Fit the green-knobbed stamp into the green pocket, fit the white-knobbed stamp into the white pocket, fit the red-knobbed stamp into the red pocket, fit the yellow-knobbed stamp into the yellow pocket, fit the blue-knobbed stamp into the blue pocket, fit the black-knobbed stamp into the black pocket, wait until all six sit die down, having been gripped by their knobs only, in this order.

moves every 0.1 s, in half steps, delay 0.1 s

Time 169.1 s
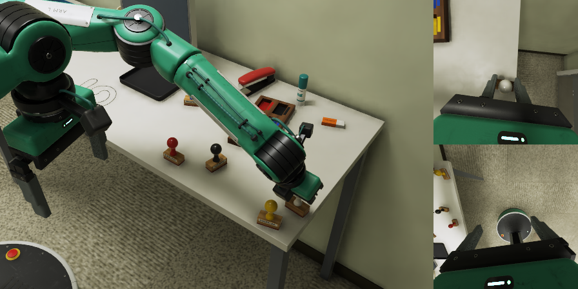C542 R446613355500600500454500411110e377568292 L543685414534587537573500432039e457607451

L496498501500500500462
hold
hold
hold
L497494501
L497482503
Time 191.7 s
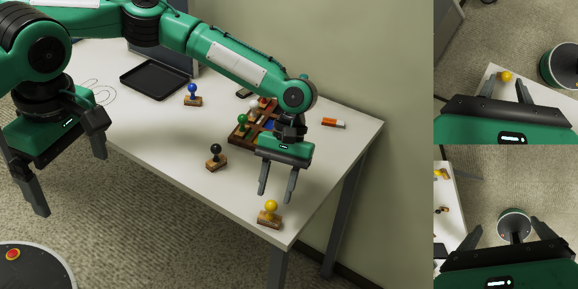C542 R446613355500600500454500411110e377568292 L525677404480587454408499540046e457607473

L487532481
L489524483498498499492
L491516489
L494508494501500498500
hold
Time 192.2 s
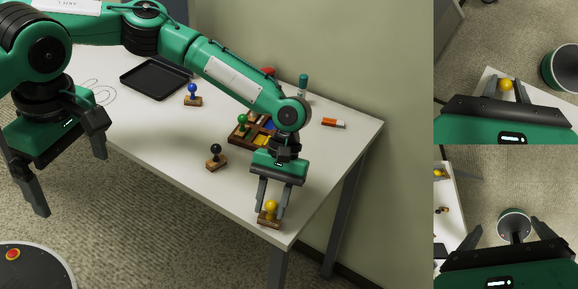C542 R446613355500600500454500411110e377568292 L523685400480586454408500539038e456612471

L496498499
hold
L497496501500500500463
hold
hold
L496498499
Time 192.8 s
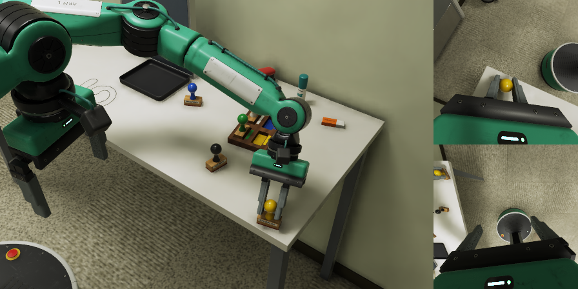C542 R446613355500600500454500411110e377568292 L523685400480587454408500539027e456612470

L496490501
L497476503
L497464520500494500500
L496462547500484500500e496474556
L498468563500472500500e489472576
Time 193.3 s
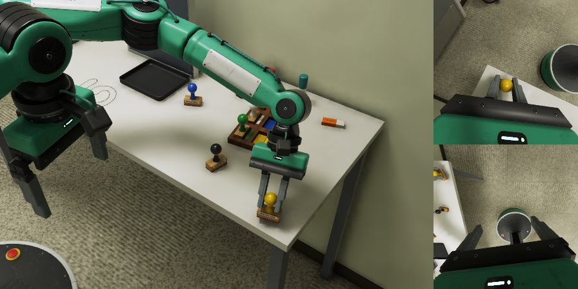C542 R446613355500600501454500411110e377568292 L523680402482587454407500536026e456610474

L499478559500466500500e486482571
L500488551499464502500e483490562
L503492547499464502500e484488552
L503492546500464500500
L501494547500464500500
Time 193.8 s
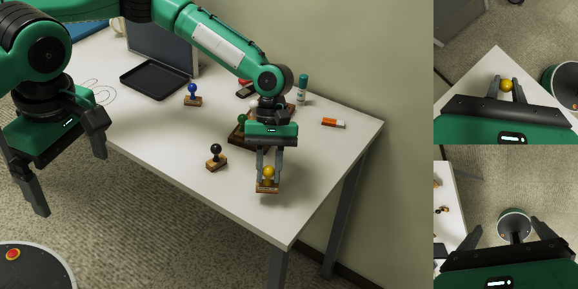C542 R446613355500600501454500411110e377568292 L524677417497587450400500504026e452604494

L500494549500464500500
L500494549500462500500
L500494549500462500500
L500494549500464500500
L500494549500464500500e483482532
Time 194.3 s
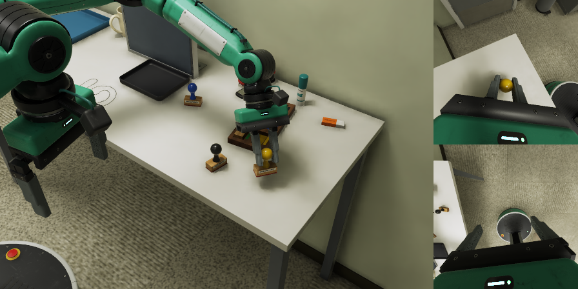C542 R446613356500600500455500411110e377568292 L525676431515587452405500469026e445600509

L500494549500464500500
L502492549500462500500
L502494551500462500500
L500494551500464500500
L500494551500464500500
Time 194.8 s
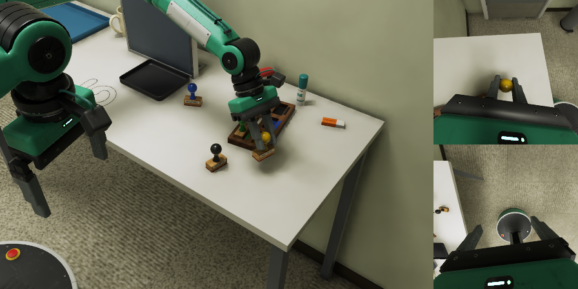C542 R446613355500600500454500411110e377568292 L526675445531586460421500438026e439596518

L500496551500462500500
L500496551500462500500
L500500557500466500500e486494516
L499506565502470501500e483496519
L498512556500478500500e489504513
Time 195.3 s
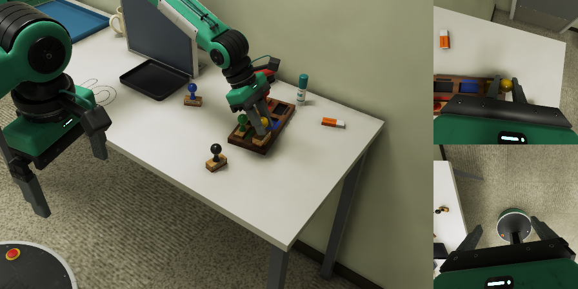C542 R446613355500600500454500411110e377568292 L526675460542586473446500416026e434594526

L497514533500488500500
L498512512
L497508501
hold
hold
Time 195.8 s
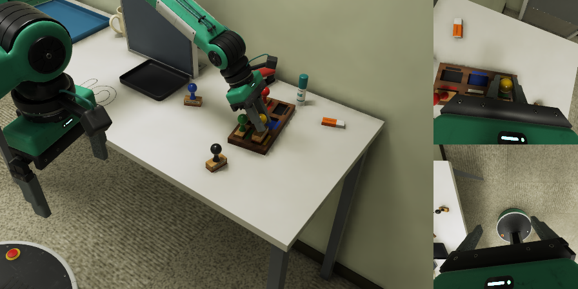C542 R446613355500600500454500411110e377568292 L526679466544587476453500412026e431595528

hold
L497500501
L499504502
L499506502
L497506501
L496508499
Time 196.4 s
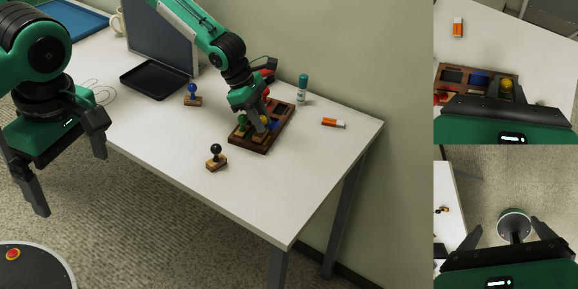C542 R446613355500600500454500411110e377568292 L527680467544587476453500412026e432595528

L496508499
L496508499
L498508499
L498508499
L496508499
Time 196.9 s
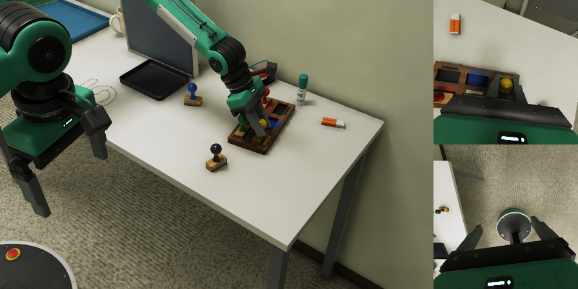C542 R446613355500600500454500411110e377568292 L527684467544586476453500412026e433596527

L496496499
hold
hold
hold
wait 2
L497498501500500500520
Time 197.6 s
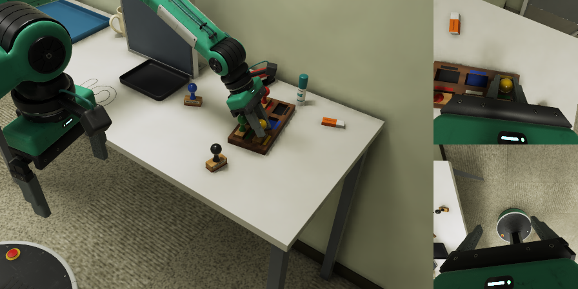C542 R446613355500600500454500411110e377568292 L527684467544587476453500412026e432596527

hold
hold
L496496499
hold
L494484500
L490468503
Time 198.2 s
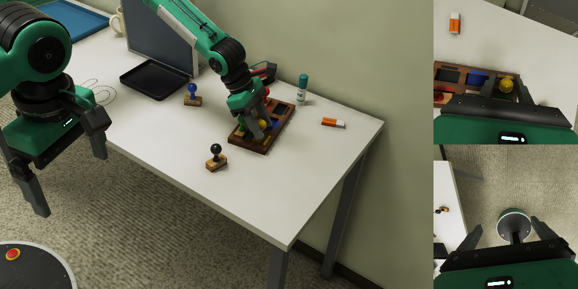C542 R446613355500600500454500411110e377568292 L526683467544587476453500412046e432596527

L481454513500490500500
L471446524500476500500
L467454529500468500500
L469470528500464500500
L472482526500460500500
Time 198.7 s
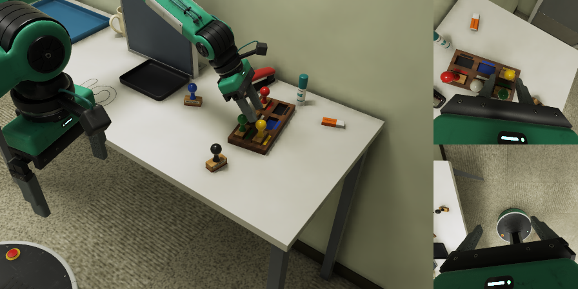C542 R446613356500600500454500411110e377568292 L520673472548586485470500405046e425595534

L472488526499460502500
L469492528499462502500
L469492528500462500500
L469494528502460501500
L469498528502462501500
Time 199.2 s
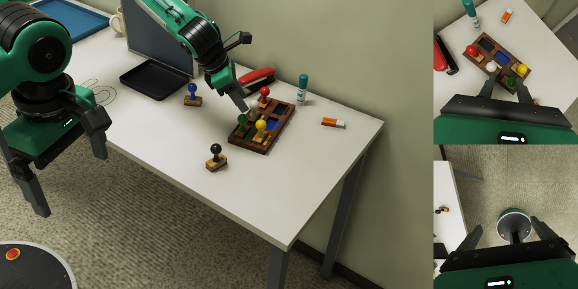C542 R446613356500600500454500411110e377568292 L513670480550586503507500400046e420596538

L468500527500462500500
L467498529500460500500
L467498529500460500500
L467498529500462500500
L468498527499462502500e501496498
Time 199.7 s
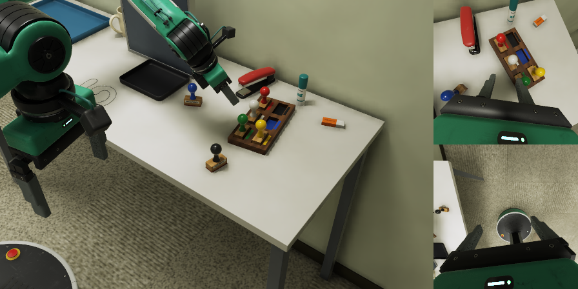C542 R446613355500600500454500411110e377568292 L505670488546586521542500409046e418596540

L468500527501462503500e503494497
L468500527502462501500e501498496
L467498529500460500500e501502498
L467498529500460500500e498500499
L465498528500462500500e501500498
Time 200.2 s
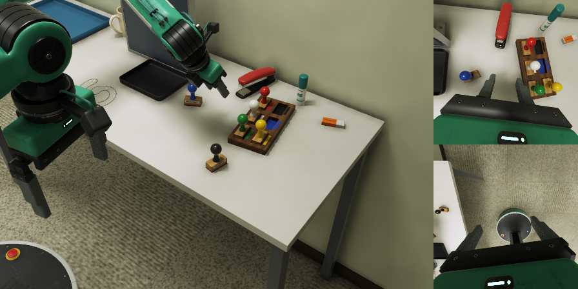C542 R446613355500600500454500411110e377568292 L495671496533587537575500433046e417596541

L466498526500462500500e501500498
L466500526499460502500
L464500526501460503500
L463500528502462501500
L459502533500464500500
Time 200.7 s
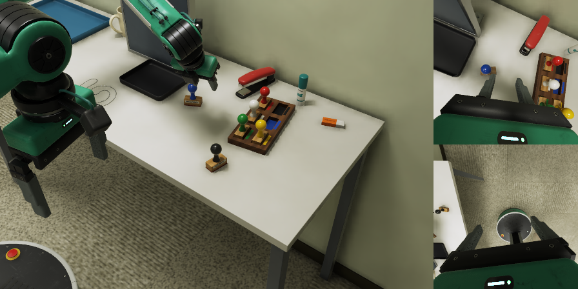C542 R446613355500600500454500411110e377568292 L487671503519587546592500461046e416596542

L454504537500468500500
L462508531500478500500
L474510521
L488508511500498500500
L494504504
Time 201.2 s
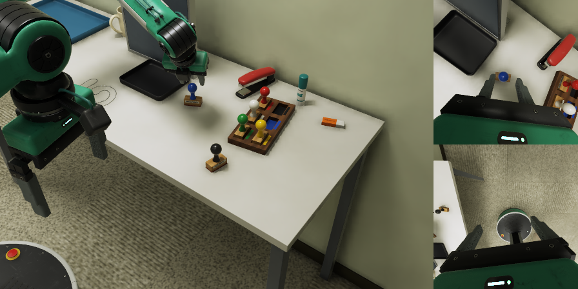C542 R446613356500600500454500411110e377568292 L478674511510587549598500481046e410598546

hold
L498498499
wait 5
L499498497
hold
hold
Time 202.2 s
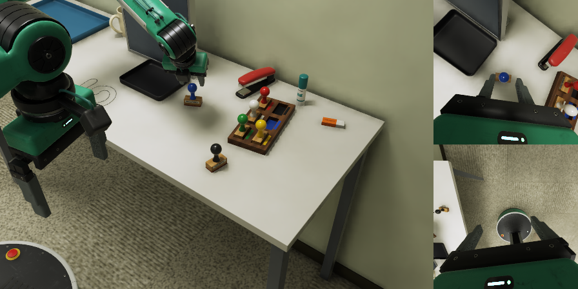C542 R446613355500600500454500411110e377568292 L479674511510587549598500481046e410598546

hold
L497508503
L496518507500498500500
L496528511
L497534514500498500500
L497532514
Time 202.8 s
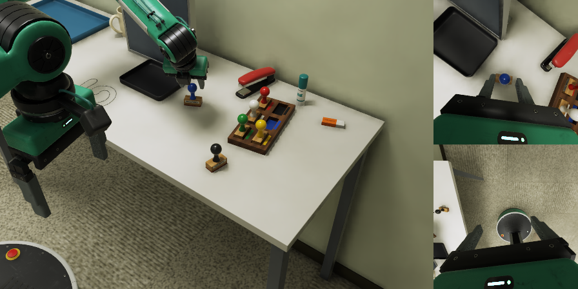C542 R446613355500600500454500411110e377568292 L478678512509587549598500482046e410598546

L499526515500500500492
L499516510
L498508506
hold
L498498499
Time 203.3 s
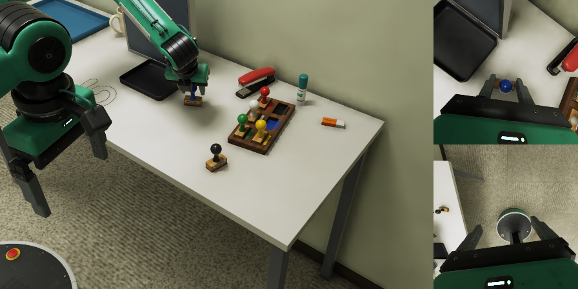C542 R446613355500600500454500411110e377568292 L479685516509587549598500482046e411599545

L498498499501500498461
hold
hold
hold
L498494499
L498482499
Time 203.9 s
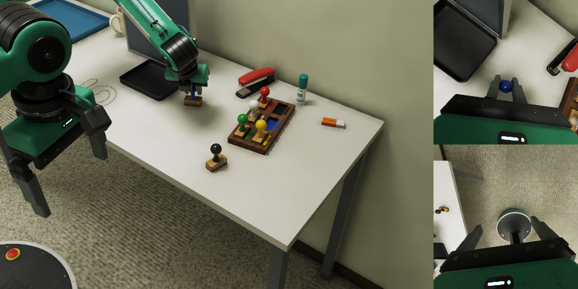C542 R446613355500600500454500411110e377568292 L479685516509587549598500482027e411599545

L503468497500502500500
L518452489500510500500
L535442478500520500500
L543450474502530501500
L544466477502534501500
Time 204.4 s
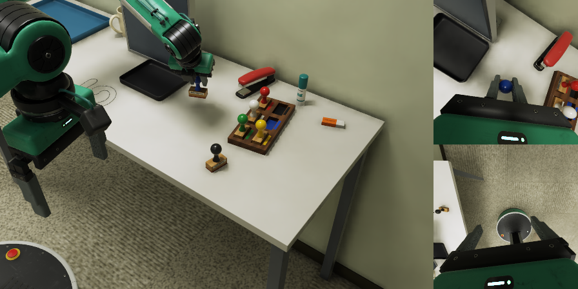C542 R446613355500600500454500411110e377568292 L484675513514587548596500472027e411598545

L541478478501536498500
L539480478501538498500
L537482477501538498500
L537484477500538500500
L538486475498538499500
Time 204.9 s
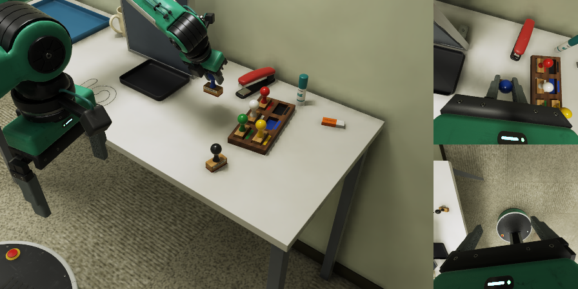C542 R446613356500600500454500411110e377568292 L496670507529586541581501441027e413598544

L538486475499536497500
Re503502503 L538484475501536498500e513490492
L538484475500536500500
L538482475500536500500
L536486476500538500500
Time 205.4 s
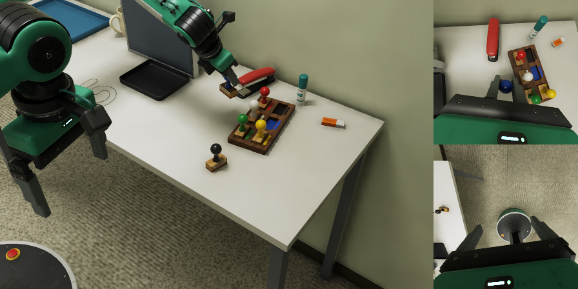C542 R446613355500600500454500411110e377568292 L507667500541587528556501417027e415596542

L536486474501538498500
L537484477499536497500
L536484474498536499500
L536484474500538500500
L536486474501538498500
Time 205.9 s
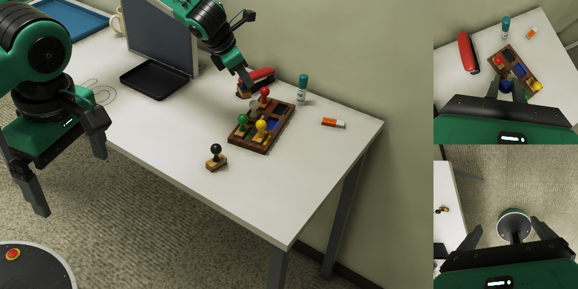C542 R446613355500600500454500411110e377568292 L518663494548587512523500403027e418595541

L536488474501536498500
L534492476501536498500e522488480
L534496474500536500500
L534502476500536500500
L531514477500536500500
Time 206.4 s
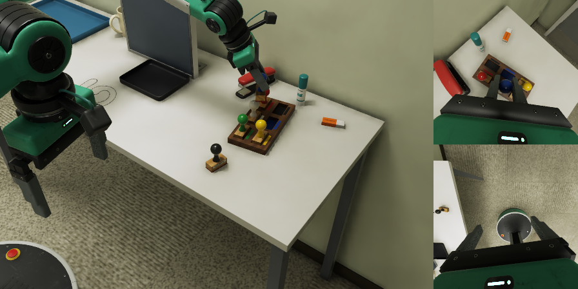C542 R446613355500600500454500411110e377568292 L529662487549587495489500401027e423593536

L526524479499536497500
L519536481499536497500
L511550487501532498500
L505558491500526500500
L501548496500516500500
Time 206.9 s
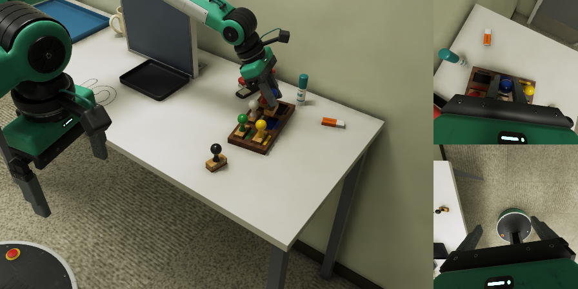C542 R446613355500600500454500411110e377568292 L535673482545587479458500409027e429595531

L499528497
L496512499
hold
L496498499
hold
hold
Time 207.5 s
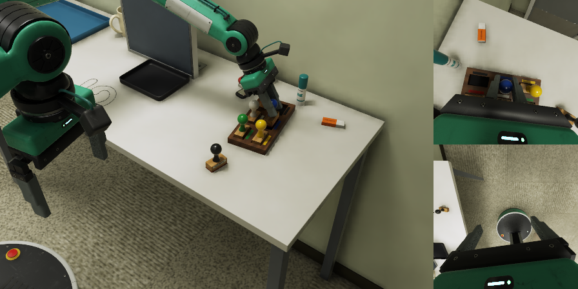C542 R446613355500600500454500411110e377568292 L535679482544587477453500412027e431598529

hold
L496498501
L496502501500502500500
L496504499
L496506499
L496506499
L496506499e509496492
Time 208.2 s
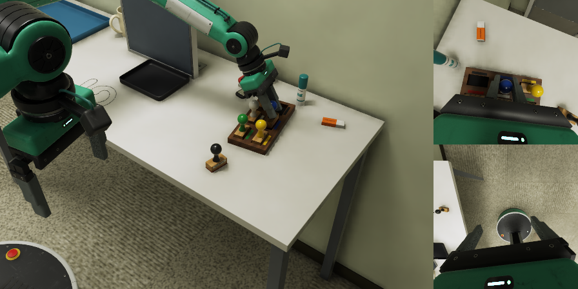C542 R446613355500600500454500411110e377568292 L535681482544587477453500412027e431598528

L496506499
L498506499
L498508499
L499508497
L496504499
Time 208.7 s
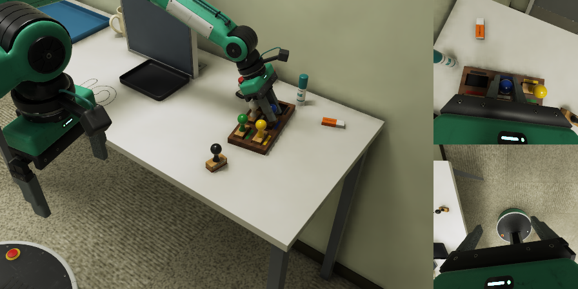C542 R446613355500600500454500411110e377568292 L535684482544587476453500412027e432598527

L496496499
hold
hold
hold
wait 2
L496496501500500500520
